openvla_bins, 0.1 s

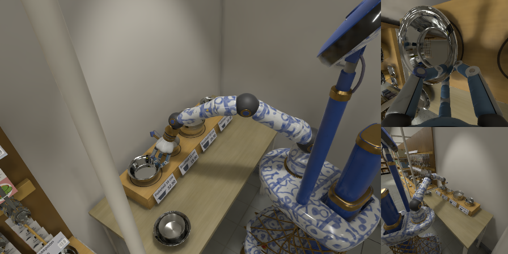R -164 177 1317, -40 82 41, 83 13 55, 5, tips 0 -2 143, 12 9 148, -12 9 148. Camera 1107, -5 -76 -65

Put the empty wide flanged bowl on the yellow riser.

128 128 128 128 128 128 10 128 128 128 128 128 128 128 128 128
